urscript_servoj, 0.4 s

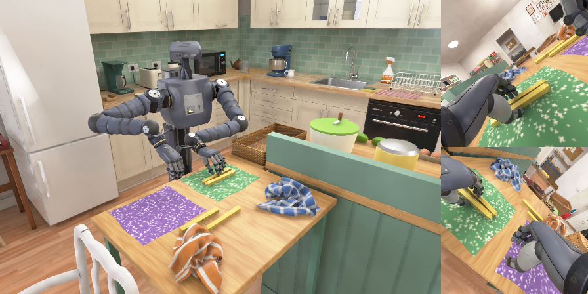R joints 59 77 -57 110 76 -58 14, 523 -353 72, 0 0 -100, 95 33 0, 36, tips 15 21 124, 21 72 126, 4 72 126, -13 73 122, -27 74 109. L joints 66 -11 -94 83 -4 -99 96, 552 -159 28, 56 6 -83, -82 -9 -56, 29, tips 14 -24 125, 21 -69 125, 4 -68 125, -13 -70 122, -28 -71 110. Torso joints 644. Base. Camera 1550 -850 679, -74 54 -40, 59 81 -2
servoj([1.0231, 1.3384, -0.9959, 1.9162, 1.3278, -1.0204, 0.2423]) # right
rq_move(159) # right
set_thumb([0.015, 0.021, 0.124]) # right
set_index([0.021, 0.072, 0.126]) # right
set_middle([0.004, 0.072, 0.126]) # right
set_ring([-0.013, 0.073, 0.122]) # right
set_little([-0.027, 0.074, 0.109]) # right
servoj([1.1469, -0.1848, -1.6402, 1.4421, -0.0726, -1.7358, 1.6726]) # left
rq_move(177) # left
set_thumb([0.014, -0.024, 0.125]) # left
set_index([0.021, -0.069, 0.125]) # left
set_middle([0.004, -0.068, 0.125]) # left
set_ring([-0.013, -0.070, 0.122]) # left
set_little([-0.028, -0.071, 0.110]) # left
set_torso([0.644])
set_base([0.000, 0.000, 0.0000])

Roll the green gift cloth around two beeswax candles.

servoj([1.0253, 1.3383, -0.9945, 1.9164, 1.3292, -1.0233, 0.2421]) # right
rq_move(158) # right
set_little([-0.027, 0.075, 0.109]) # right
servoj([1.1344, -0.1833, -1.6249, 1.4393, -0.0911, -1.7311, 1.6566]) # left
rq_move(178) # left
set_thumb([0.015, -0.024, 0.125]) # left
set_index([0.021, -0.068, 0.126]) # left
set_little([-0.028, -0.072, 0.110]) # left
set_torso([0.643])
